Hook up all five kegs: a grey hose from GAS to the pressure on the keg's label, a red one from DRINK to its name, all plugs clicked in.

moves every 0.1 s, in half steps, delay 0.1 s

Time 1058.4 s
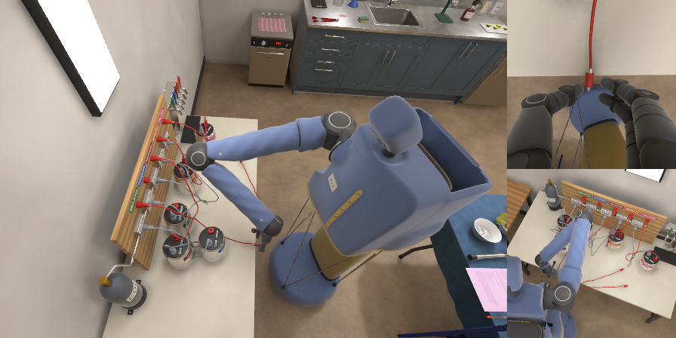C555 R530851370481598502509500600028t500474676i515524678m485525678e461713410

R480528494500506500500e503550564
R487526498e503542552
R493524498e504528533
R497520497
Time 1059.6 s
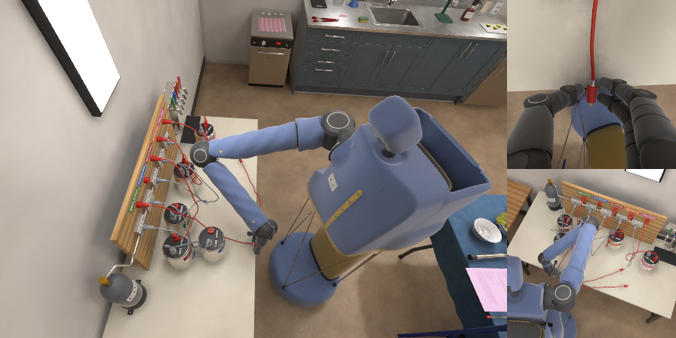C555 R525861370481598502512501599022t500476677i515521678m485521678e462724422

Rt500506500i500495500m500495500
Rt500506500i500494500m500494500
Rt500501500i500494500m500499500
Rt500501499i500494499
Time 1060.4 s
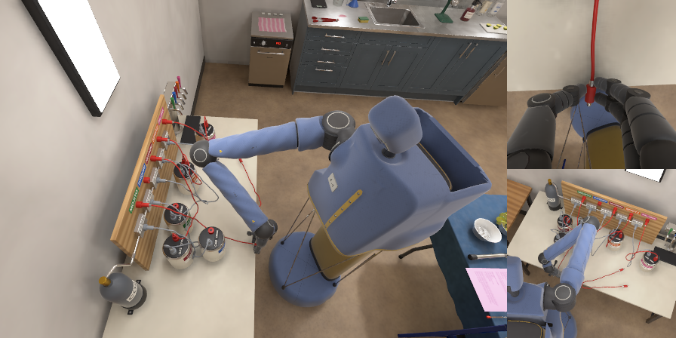C555 R525861370481598502512501599011t500481677i515513678m485516678e462725422

R501488501
R501476499t500526487
R501456499
R504444499
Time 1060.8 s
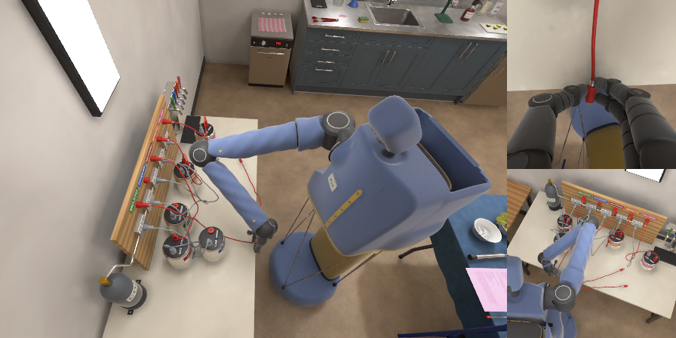C555 R525859370480598502512501599009t500483676i515513678m485516678e462723421

R503458500
R501484499
hold
hold
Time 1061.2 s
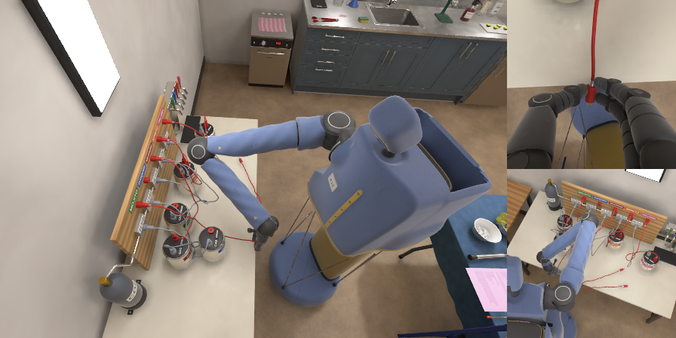C555 R525851370480598502512501599009t500483676i515513678m485516678e460717420

hold
hold
R500476503497524494500
R496454507495550486500
R490438515492568483500e490446605
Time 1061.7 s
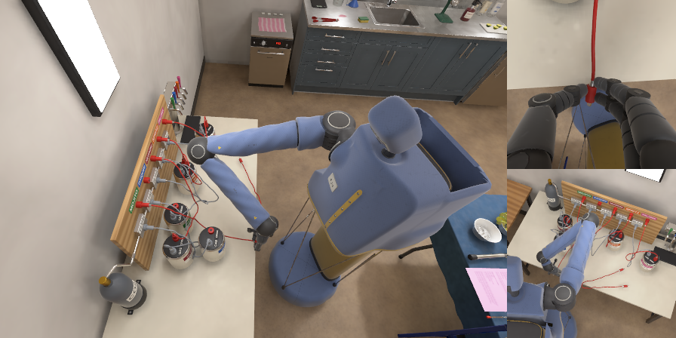C555 R525850370482598503519501598009t500483676i515513678m485516678e460716422

R487430524492574480500e495442630
R481426529490576479500e506440653
R481428535490576479500e516446669
R477430539492572480500e527450669
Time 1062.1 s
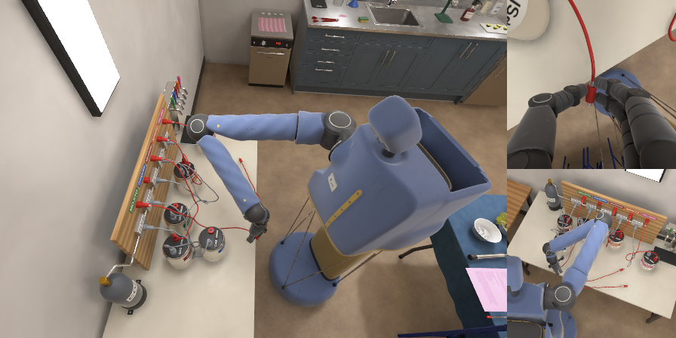C555 R522836375497600501566501575009t500483676i515513678m485516678e459704447

R474430539492568480500e540456670
R474432539490566481500e552462669
R471438542490564481500e562464665
R470438541490562481500
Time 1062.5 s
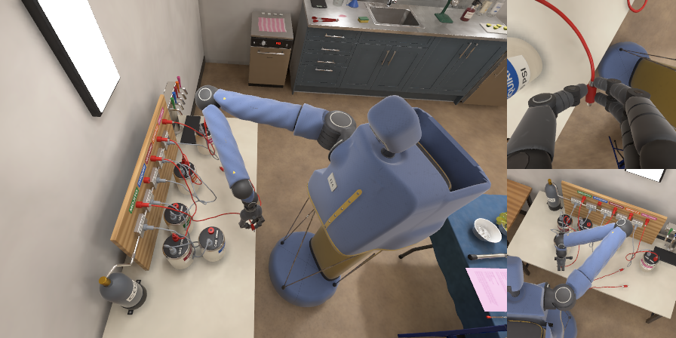C555 R517823383509599494592494539009t500483676i515512678m485516678e466694480

R470440541490560481500
R467438540490560481500
R467444540488558481500
R465444539486558483500
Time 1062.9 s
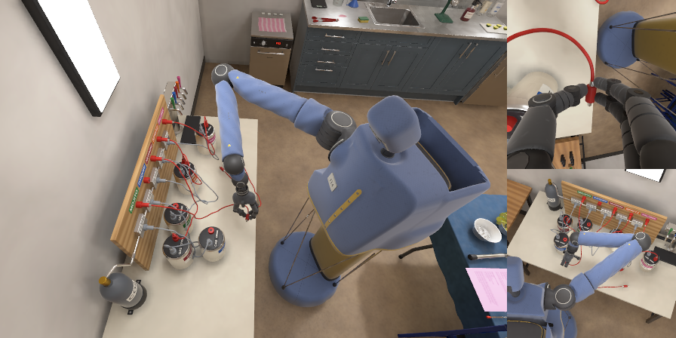C555 R510810392516597480598483495009t500483676i515512678m485516678e483689511

R465446539485558481500e613492622
R463448536482556478500e616492614
R461450535478556477500e626506607
R458450535474556476500e634520601
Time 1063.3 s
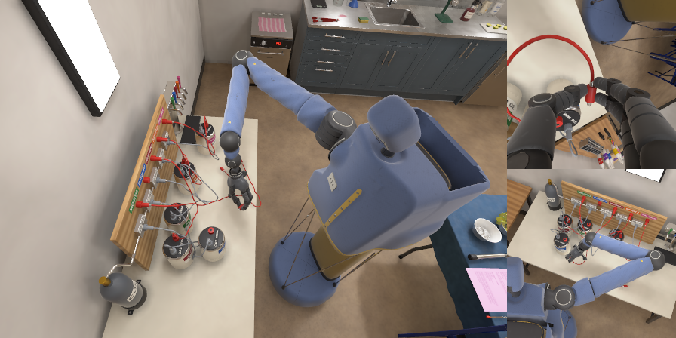C555 R503798400517591463584467457009t500483676i515512678m485516678e505687537

R454448536471558473500e637526593
R453452535468556470500e629524578
R453456529464552468500
R447462523462550467500
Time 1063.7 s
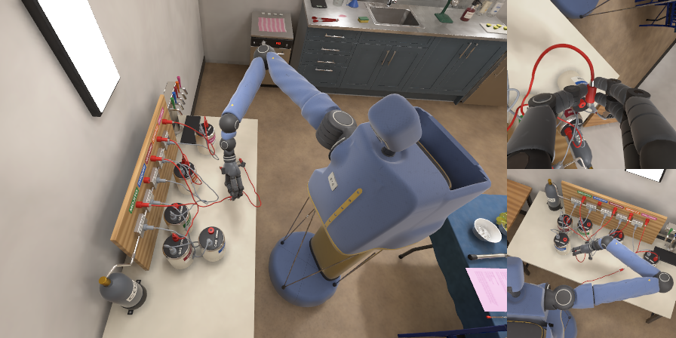C555 R493788408513579439552443437009t500483676i515512678m485516678e532691556

R447468520462550467500
R449474516461548465500
R447478515458546465500
R446484510458546465500
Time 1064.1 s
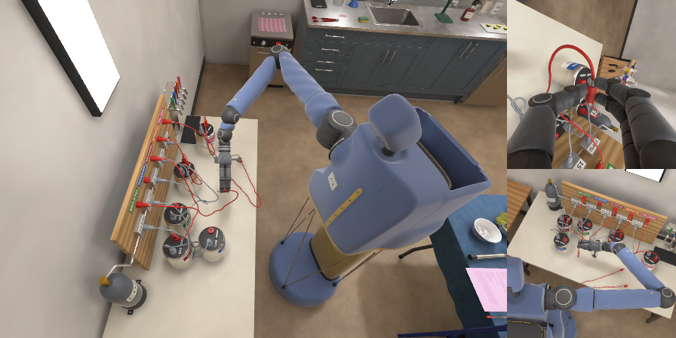C555 R480779413501554416506416446009t500483676i515512678m485516678e549695563

R445488506458546465500
R443494502458546465500
R442498500458546465500
R438508496457546464500
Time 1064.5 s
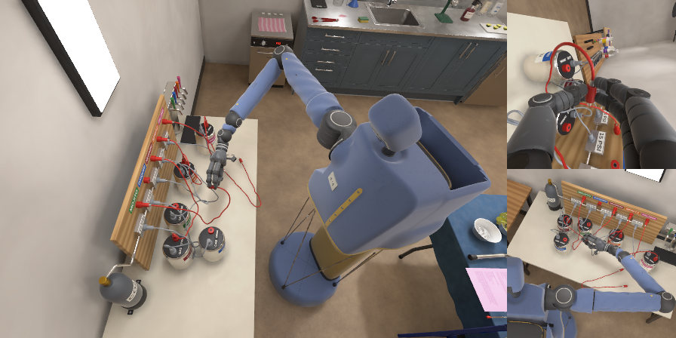C555 R468776415485532406474407473009t500483676i515512678m485516678e553697565

R437516489455546465500
R434526483455546465500e404526459
R434532481457544464500e389536443
R435538476457544464500e388550436
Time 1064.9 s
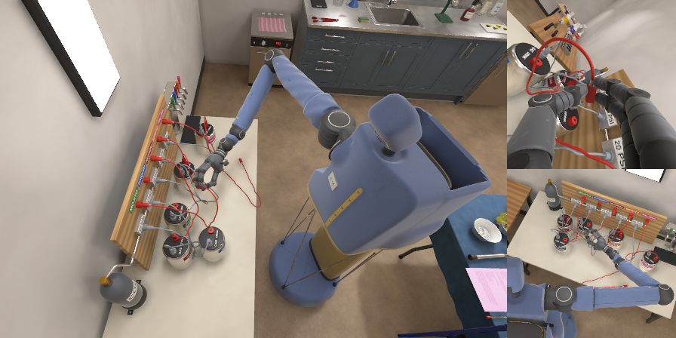C555 R451778414457508410445418519009t500483676i515512678m485516678e540700560

R435542474455546465500e388566427
R437548472454548464500
R440550469454546464500
R447548471454544467500
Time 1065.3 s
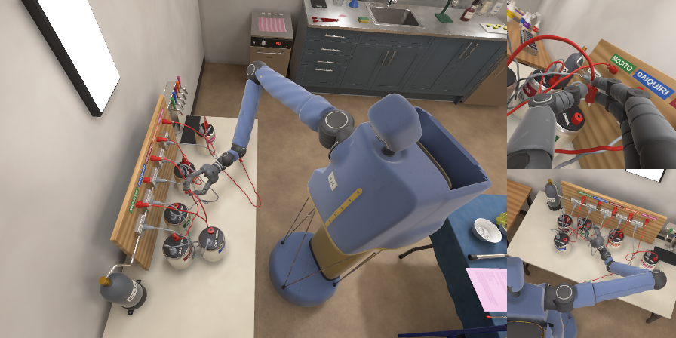C555 R438785411435497424439442554009t500483676i515512678m485516678e519711546

R455546471455544468500e428592414
R466542474461540471500e445584423
R476536476466534474500e473584440
R489522483478524483500e496566467
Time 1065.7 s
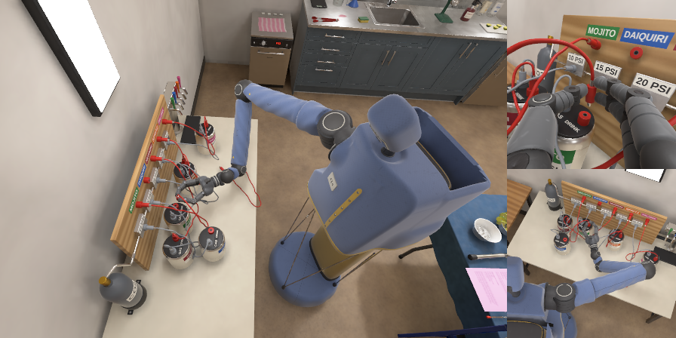C555 R425796407413495451453483586009t500483676i515512678m485516678e505729530

R500510489
hold
hold
hold
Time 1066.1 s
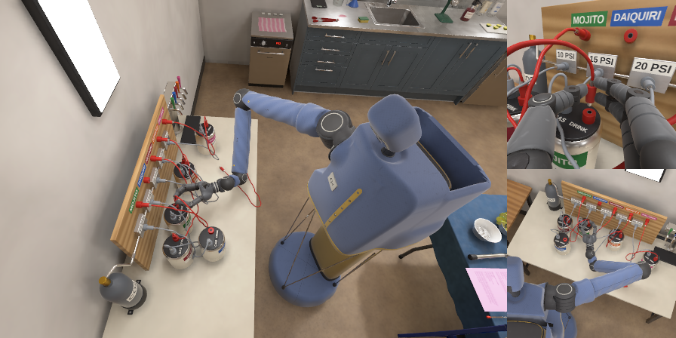C555 R423799405408498461461495592009t500483676i515512678m485516678e504737526

hold
hold
R501498496
hold
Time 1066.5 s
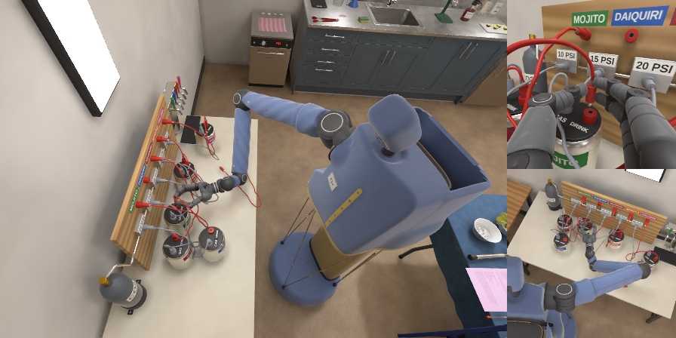C555 R423799405408498461461495592009t500483676i515512678m485516678e504737526

hold
hold
R497504500504500487500
R491512503509500478500
R493514504507500485500
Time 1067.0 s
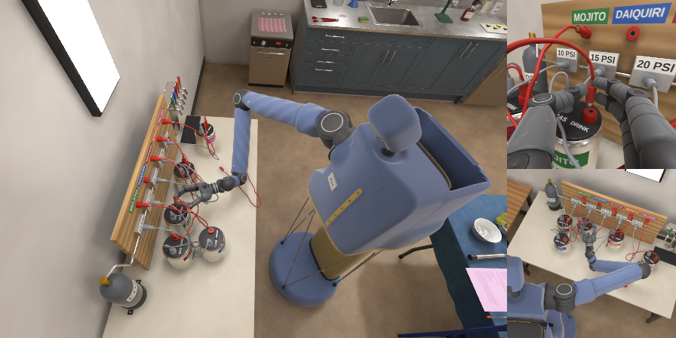C555 R422800405408501461461495592009t500483676i515512678m485516678e504736526

R499514499
R499510496
R496506496
R496504496
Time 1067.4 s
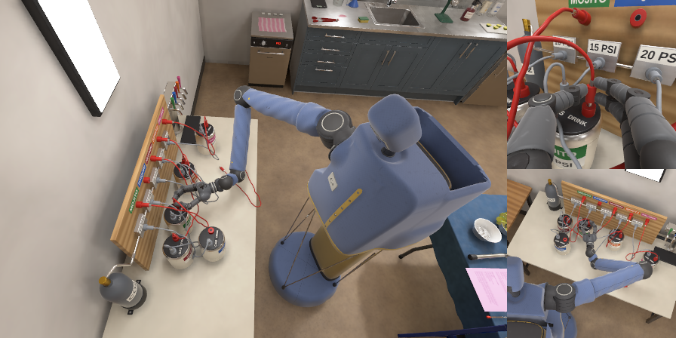C555 R420804405408509461461495592009t500483676i515512678m485516678e505734528

R496504496
R500504497e494496497
R503506497
R504506499
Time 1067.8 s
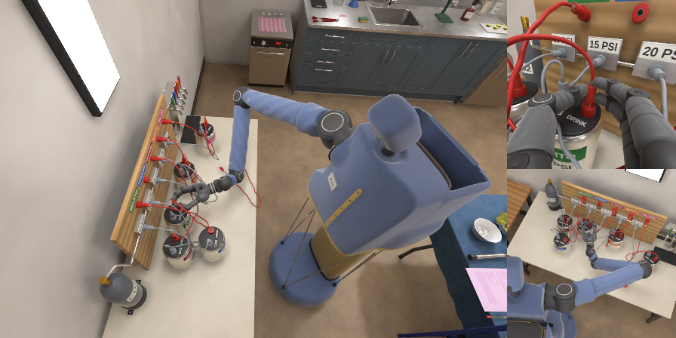C555 R419805405408509461461495592009t500483676i515512678m485516678e504734527

R504506499500500497500
R506506500
hold
hold
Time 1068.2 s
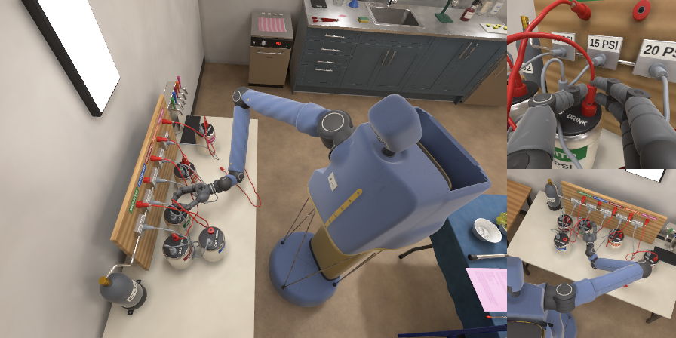C555 R419806405408509461461495592009t500483676i515512678m485516679e503734526

hold
hold
R504510499
R504520499
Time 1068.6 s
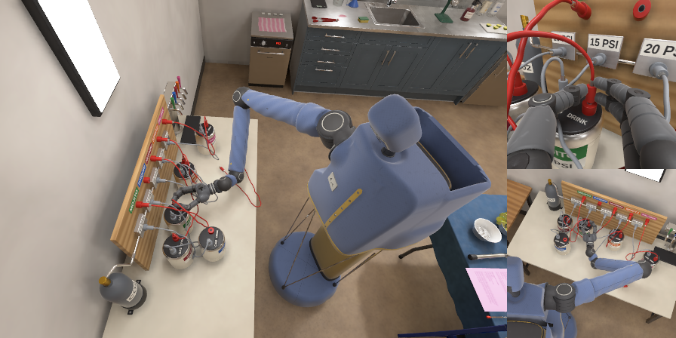C555 R419806405408509461461495592009t500483676i515512678m485516679e503734526

R504526499
R503530500
R503524500501500499500
R503524500
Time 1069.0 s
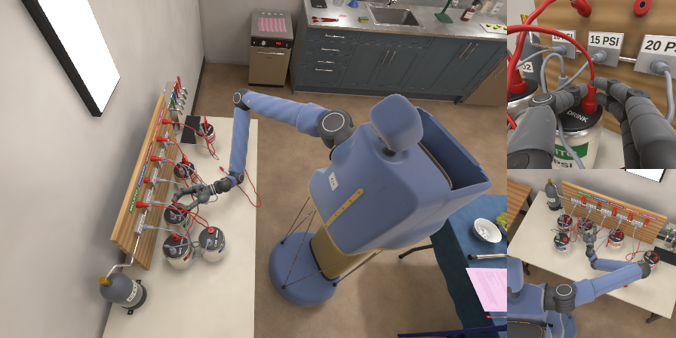C555 R419808405408508461461495592009t500483676i515512677m485516679e503736525

hold
hold
R501506499
R501492499e501482510
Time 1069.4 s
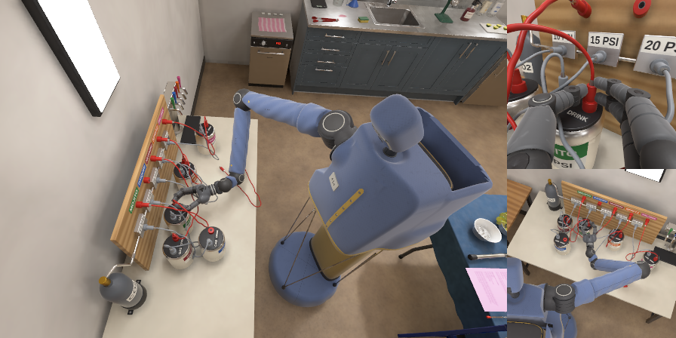C555 R419808405408507461461495592009t500483676i515512677m485516679e503737525

R501490499
R501490499
hold
hold
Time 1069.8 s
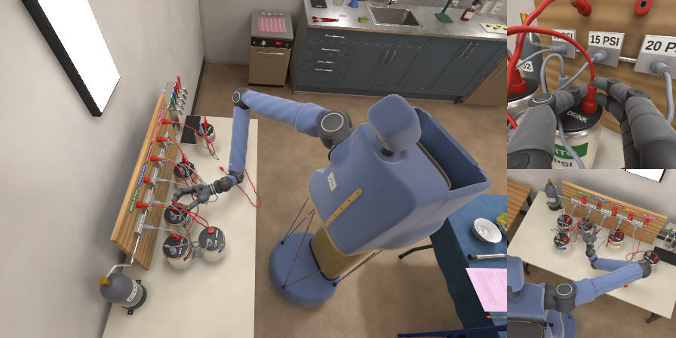C555 R419808405408509461461495592009t500483676i515512677m485516679e503735526

Rt500523489i500484493m500481492
R501494499t500511495i500495497m500492496
Rt500497499i500507500m500504499
R504496499t500492500i500511500m500508499
R510494502t500492501i500512501m500508500
R517494506i500507501
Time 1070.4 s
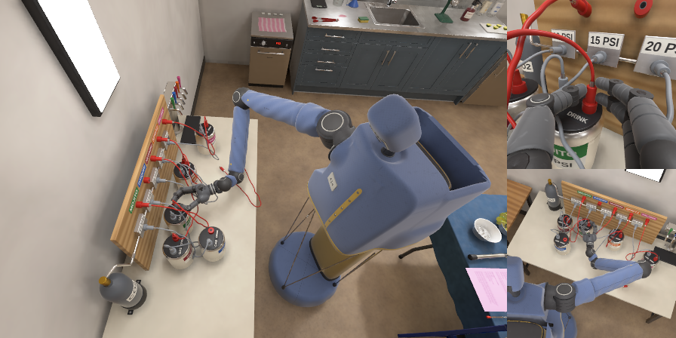C555 R419807404408509461461495592014t500481676i515515677m485518678e503735526

R527490510m500502500
R534490512t500500499
R524494507t500501500
R511498500
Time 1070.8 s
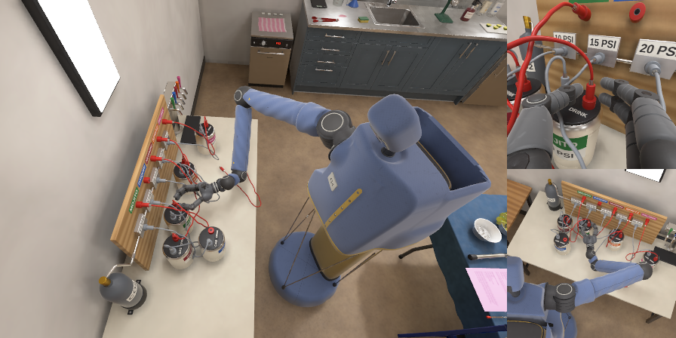C555 R424806407408509461461495592028t500474677i515524678m485524678e506734529

hold
hold
hold
hold
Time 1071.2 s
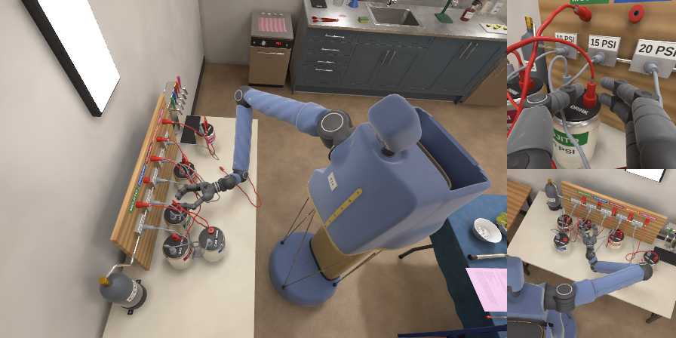C555 R425806407408509461461495592027t500475677i515524678m485524678e506734529

R504496501m500500501
hold
R504498501
R503498500
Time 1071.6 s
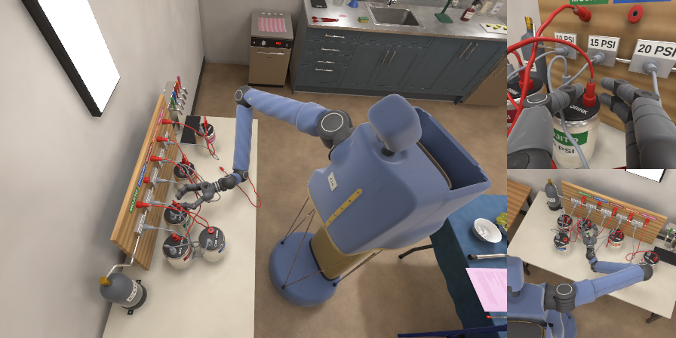C555 R425806407408509461461495592027t500475677i515524678m485524679e507734529

hold
hold
R523488506m500500499e506492509
R544480516e517488520
R565474526e529488530
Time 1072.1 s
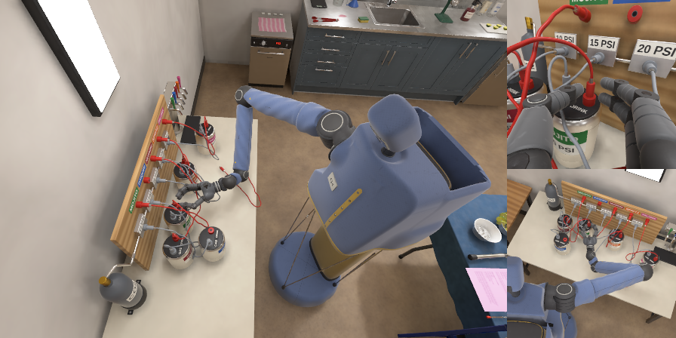C555 R427805408408509461461495592027t500475677i515524678m485524679e507734530

R580472531e539492535
R593466535e546488542
R601464538501498501500e552480547
R594472543510490499500e565452562
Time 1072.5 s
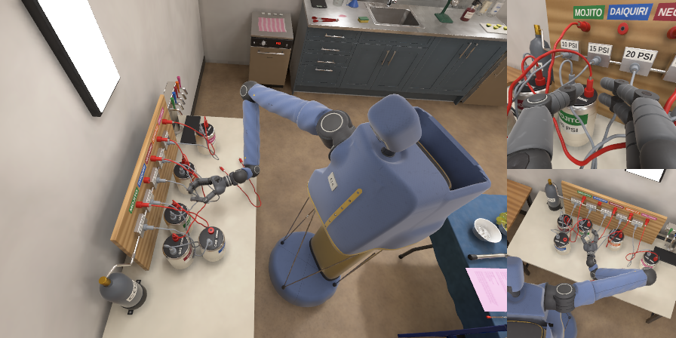C555 R442800415408510461461495592027t500475677i515524678m485524678e515731538

R580476542517482497500
R573482544521476493500
R569490548521474493500
R567496552523474492500
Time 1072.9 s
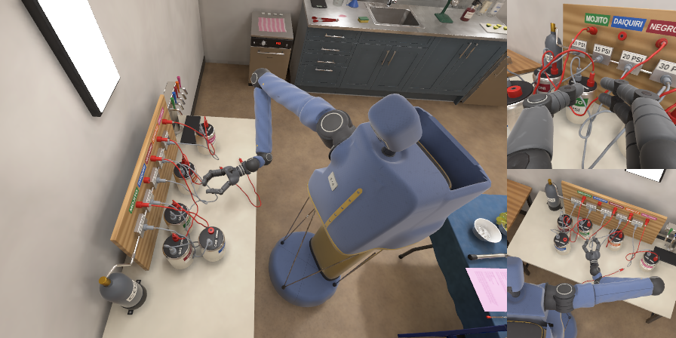C555 R460795424413517454451487586027t500475677i515524678m485524678e530718552

R567500555523474492500
R566502556523474492500
R565506562526474492500
R565510568527474491500
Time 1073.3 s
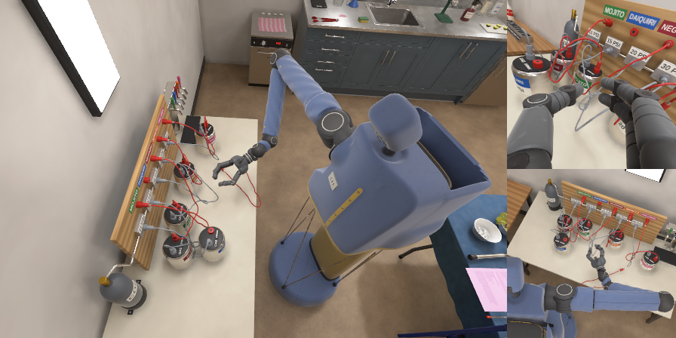C555 R472796434422528445438477575027t500475677i515524678m485524678e555699565

R568514576530474488500
R565520584531472486500
R556528596536470485500
R545538604540470484500
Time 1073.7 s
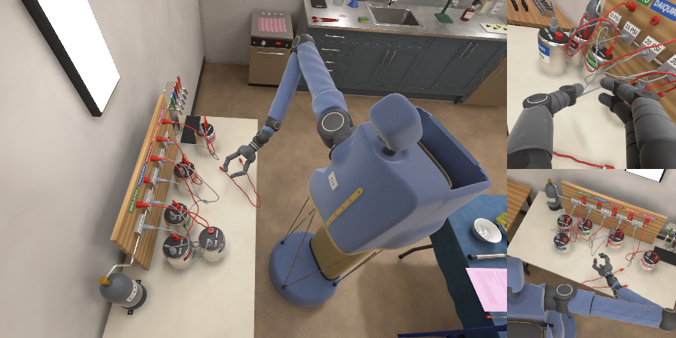C555 R488800452436547439423468555027t500475677i515524678m485524678e581681571

R534546607540470484500
R524552605538472482500
R514556606540472481500
R508558606541472482500
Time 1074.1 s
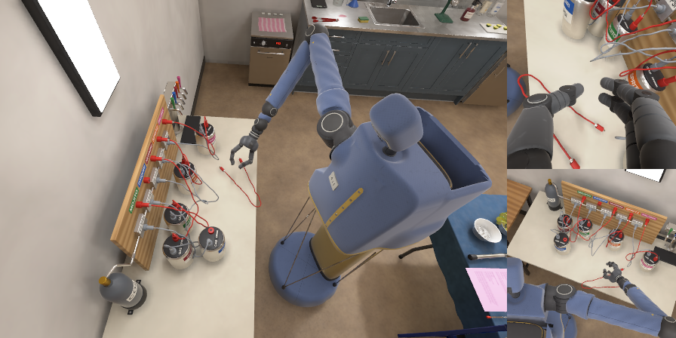C555 R495808471452567442412465532027t500475677i515524678m485524678e592668570

R505560603541472482500e469504500
R504562602541472482500
R503564598543474484500
R501568591543474484500
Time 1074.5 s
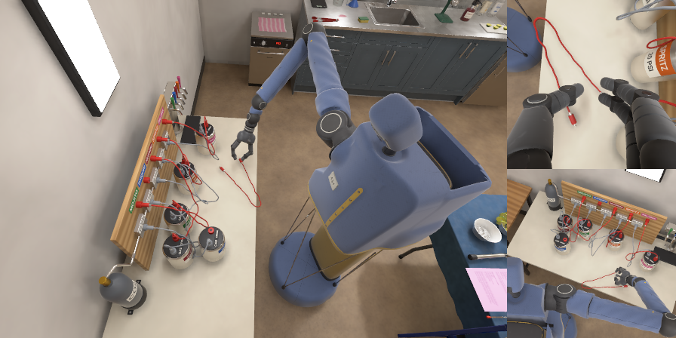C555 R498823496474587459404472501027t500475677i515524678m485524678e587668570

R500568581541474482500
R499564568538474482500
R498562552536476485500
R499556537531480486500
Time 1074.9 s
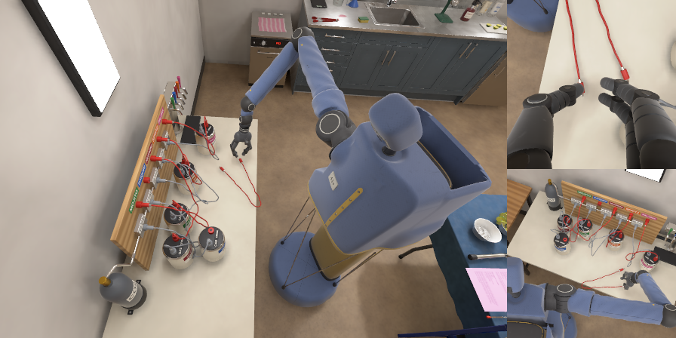C555 R498838514491598481404486476027t500475677i515524678m485524678e574675569

R500548520526484489500
R500536508520488492500
R501518501513494496500
hold
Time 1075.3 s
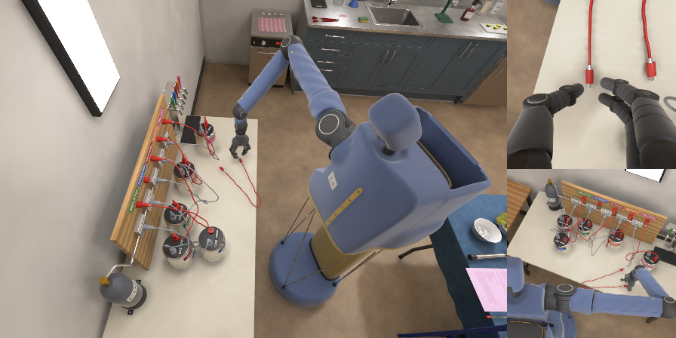C555 R498848520499600496407498464027t500475677i515524678m485524678e562685568

hold
hold
hold
R500498500
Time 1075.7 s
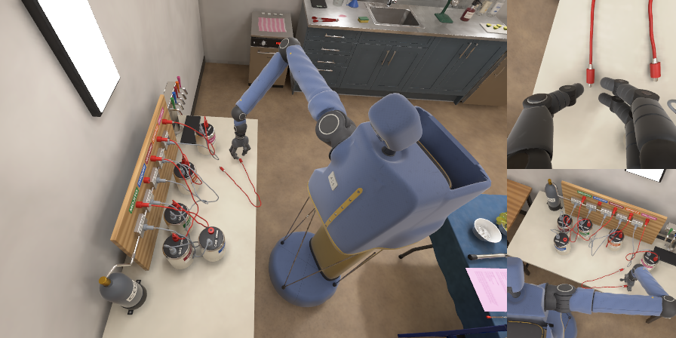C555 R498849520500600500407500462027t500475677i515524678m485524678e561686567

R500498500
R500498500
hold
hold
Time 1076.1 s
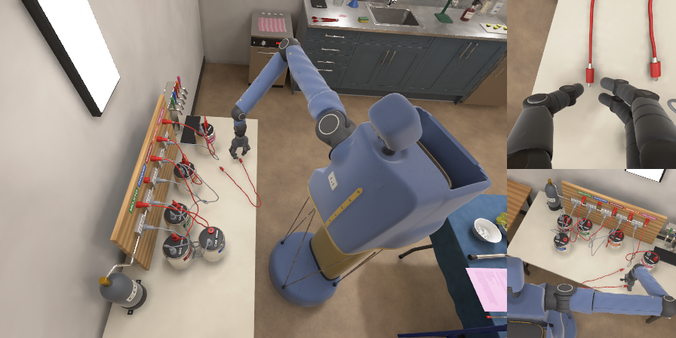C555 R498850520500600500407500462027t500475677i515524678m485524678e561687567

R509508489500498500500
R516520479500494500500
R519526473500494500500
R517526475500494500500
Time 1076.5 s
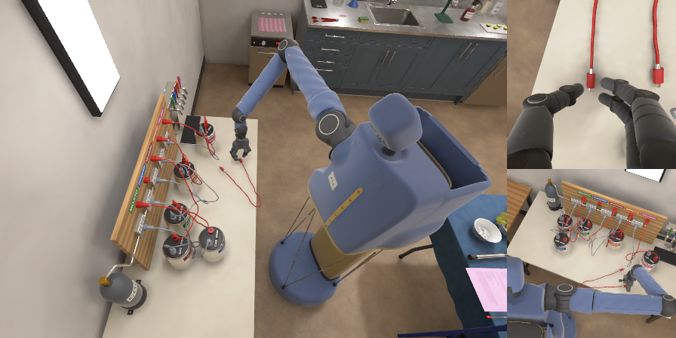C555 R499852518501600500408500461027t500475677i515524678m485524678e560688567

R512526483
R506524494
R501522499
R501518499
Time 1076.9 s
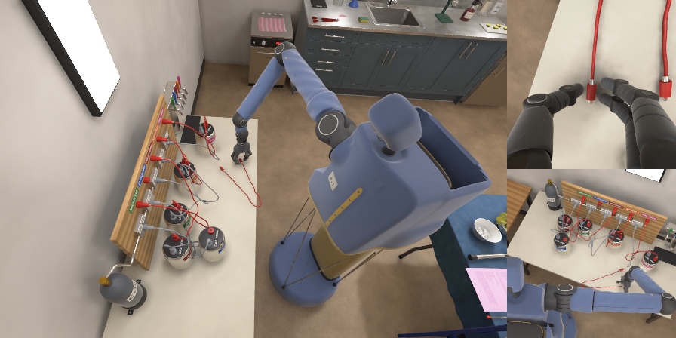C555 R501859515501600500409501458027t500475677i515524678m485524678e557692566

R503510497
hold
R503496500
Rt500499500
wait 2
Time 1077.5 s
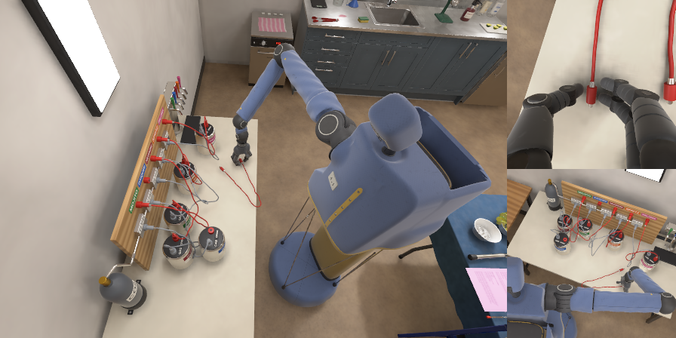C555 R502861515501600500409501458027t500474677i515524678m485524678e556693566

R501500499t500506500i500495500m500496500
hold
R501502499i500495500m500496500
R501504499t500506500i500495500m500496500
Ri500495500m500496500
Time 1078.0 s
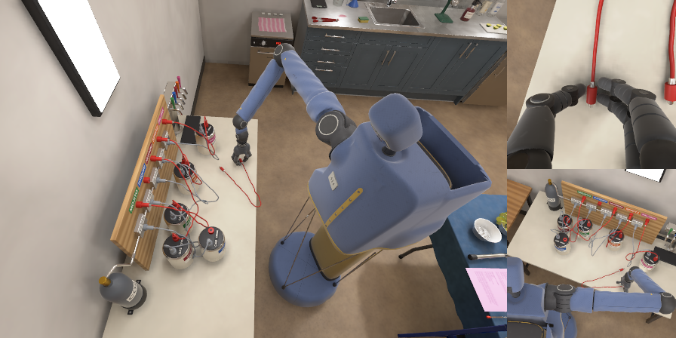C555 R502861515501600500409501458018t500479677i515519678m485520678e555694566

Rt500506499i500495500m500496500
Rt500502499i500495500m500501500
Ri500495500m500501500
Rt500506498i500497499m500497499
